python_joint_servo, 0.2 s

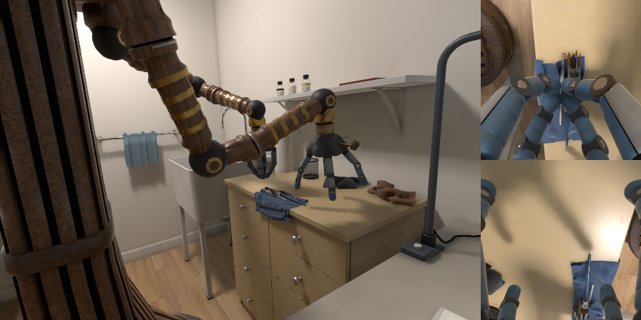R joints -38 21 45 101 -15 -109 -146, 666 -218 239, 10 0 -99, -70 71 -7, 195, tips 0 -111 179, 109 0 179, 0 109 180, -110 0 179. L joints 34 75 -114 106 63 -71 -55, 592 78 230, 7 0 -100, 71 70 5, 8, tips 0 14 179, 14 0 178, 0 -14 179, -14 0 179. Torso joints 463. Base. Camera 0 -781 494, 48 86 -18, 86 -50 -7
right.servo_j([-0.665, 0.372, 0.789, 1.762, -0.263, -1.907, -2.556])
right.gripper.move(0.195)
right.move_thumb(0.000, -0.111, 0.179)
right.move_index(0.109, 0.000, 0.179)
right.move_middle(0.000, 0.109, 0.180)
right.move_ring(-0.110, 0.000, 0.179)
left.servo_j([0.599, 1.312, -1.994, 1.858, 1.108, -1.242, -0.962])
left.gripper.move(0.008)
left.move_thumb(0.000, 0.014, 0.179)
left.move_index(0.014, 0.000, 0.178)
left.move_middle(0.000, -0.014, 0.179)
left.move_ring(-0.014, 0.000, 0.179)
torso.move(0.463)
base.move(0.000, 0.000, 0.000)

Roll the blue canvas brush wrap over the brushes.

right.gripper.move(0.192)
right.move_thumb(0.000, -0.101, 0.179)
right.move_index(0.104, 0.000, 0.179)
right.move_middle(0.000, 0.105, 0.178)
right.move_ring(-0.104, 0.000, 0.179)
left.servo_j([0.593, 1.310, -1.992, 1.853, 1.113, -1.245, -0.962])
left.move_index(0.014, 0.000, 0.179)
